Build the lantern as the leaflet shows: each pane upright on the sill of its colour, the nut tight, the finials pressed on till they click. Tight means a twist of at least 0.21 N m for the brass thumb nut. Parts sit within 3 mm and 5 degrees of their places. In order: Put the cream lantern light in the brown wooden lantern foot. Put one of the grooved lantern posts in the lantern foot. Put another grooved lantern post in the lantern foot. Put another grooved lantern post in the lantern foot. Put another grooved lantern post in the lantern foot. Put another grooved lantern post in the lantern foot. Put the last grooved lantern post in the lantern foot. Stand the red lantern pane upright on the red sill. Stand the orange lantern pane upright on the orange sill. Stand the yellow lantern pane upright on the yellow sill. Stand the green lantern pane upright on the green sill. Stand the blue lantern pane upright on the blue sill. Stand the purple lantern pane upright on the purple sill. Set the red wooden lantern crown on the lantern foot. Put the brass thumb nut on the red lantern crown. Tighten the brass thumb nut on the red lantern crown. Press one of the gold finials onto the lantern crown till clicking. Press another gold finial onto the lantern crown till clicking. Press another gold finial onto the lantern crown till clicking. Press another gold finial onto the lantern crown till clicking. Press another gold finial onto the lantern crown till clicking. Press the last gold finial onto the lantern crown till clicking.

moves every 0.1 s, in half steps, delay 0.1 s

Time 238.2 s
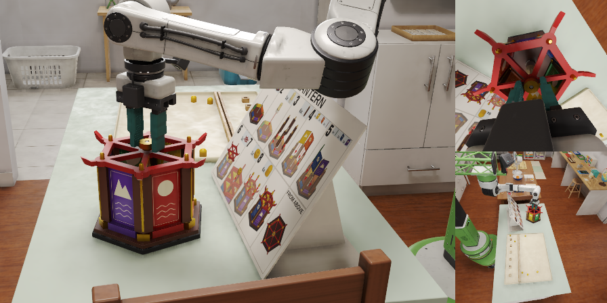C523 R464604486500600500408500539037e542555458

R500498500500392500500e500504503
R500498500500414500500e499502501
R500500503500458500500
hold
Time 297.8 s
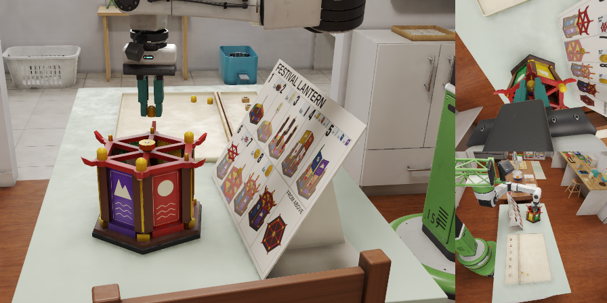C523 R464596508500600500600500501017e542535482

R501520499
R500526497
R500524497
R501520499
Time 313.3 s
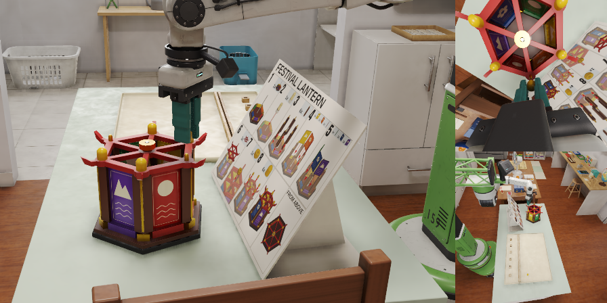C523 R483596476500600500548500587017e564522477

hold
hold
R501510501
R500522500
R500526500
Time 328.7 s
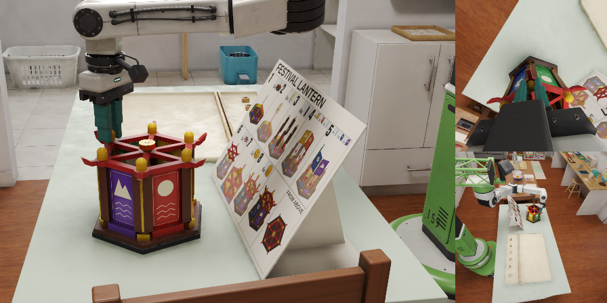C523 R445604496500600500549500587017e527536487

R501518501
R500518500
hold
hold
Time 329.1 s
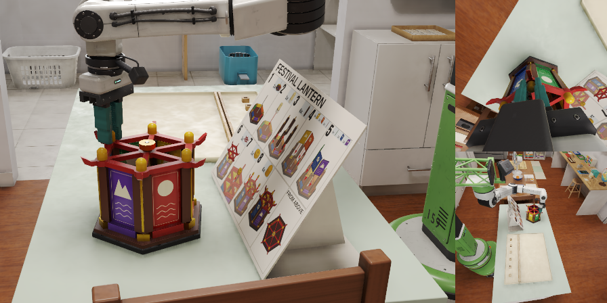C523 R445605496500600500549500587017e527537487

R501504501
R501496501
hold
hold
R500498500500500500514
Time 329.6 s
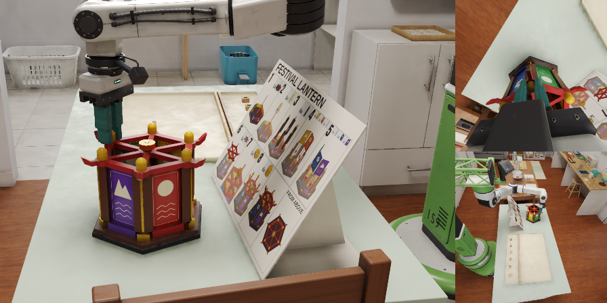C523 R445605496500600500549500587017e527537487

R500500500
hold
hold
hold
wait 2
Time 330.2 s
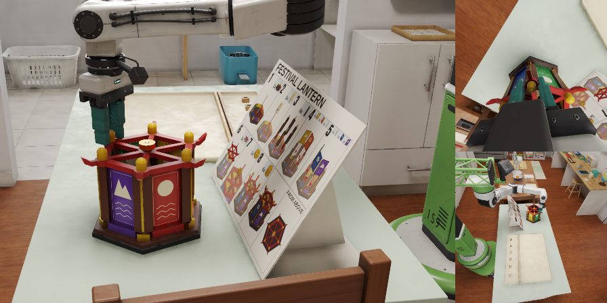C523 R445605496500600500549500587031e527537487

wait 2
R501486501
R501470501500500500540
R510454502500500500540
R520444506500500500540
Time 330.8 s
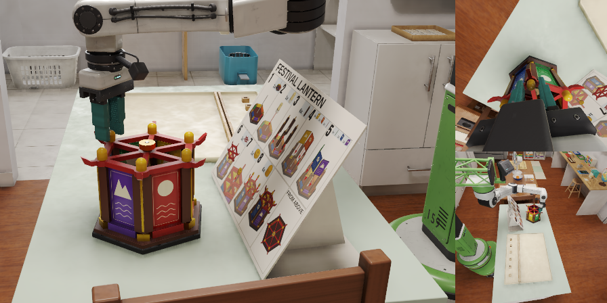C523 R445602497500600500549500587031e527536487

R539436513500500500540e532466479
R557432518501500499540
R569434521501500499540
R571436524
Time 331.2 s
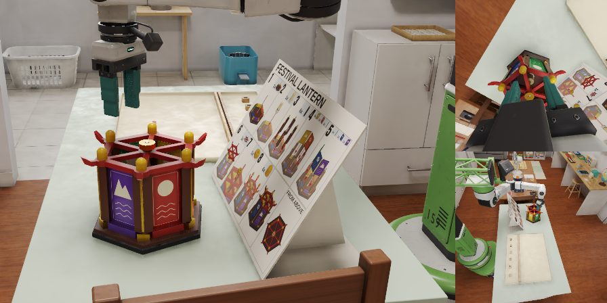C523 R453589499500600500549500587054e534529483

R569442521
R562448519
R547462516
R532474511
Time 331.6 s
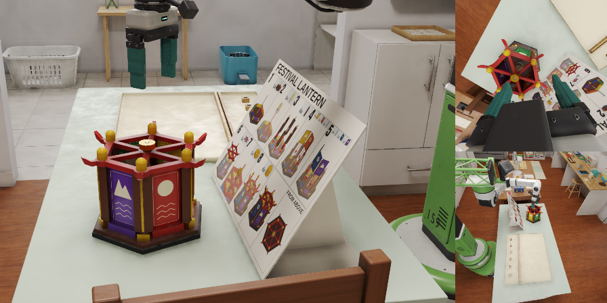C523 R467576503499600500549500587085e546525479

R515488505e510484496
R504496502e501490499
hold
hold
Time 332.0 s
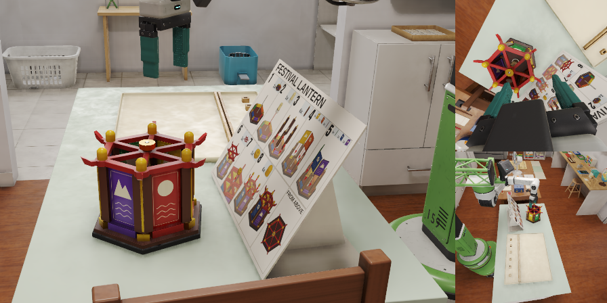C523 R471573505500600500549500587085e549523478

hold
hold
hold
hold
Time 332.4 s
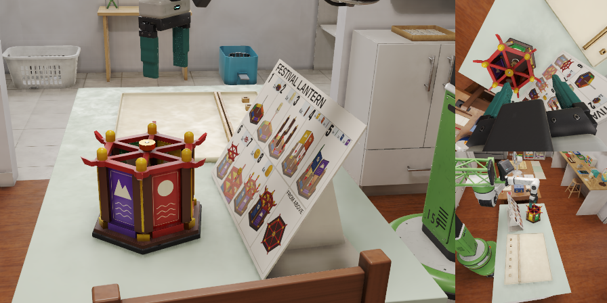C523 R471573505500600500549500587085e549523478

hold
hold
hold
hold
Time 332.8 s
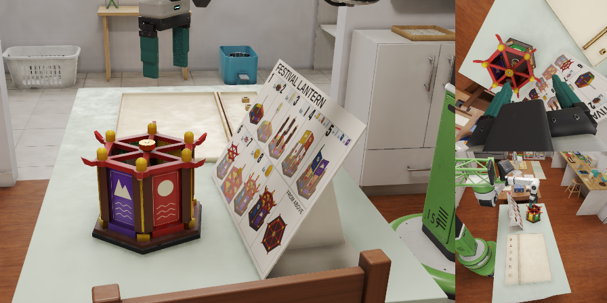C523 R471573505500600500549500587085e549523478

done
